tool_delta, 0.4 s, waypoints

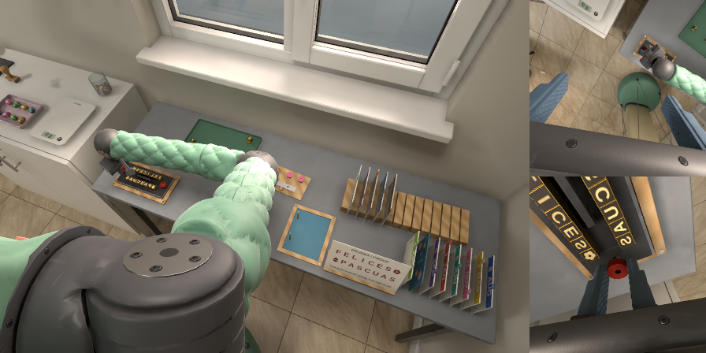R -562 974 638, -23 96 16, -56 1 -83, 23. L -717 368 684, 0 100 0, 100 0 -7, 110. Base. Camera 1783, -4 85 52, 100 4 0

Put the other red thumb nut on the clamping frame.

R501500502500500500477 L500501499500500500500 B500500500
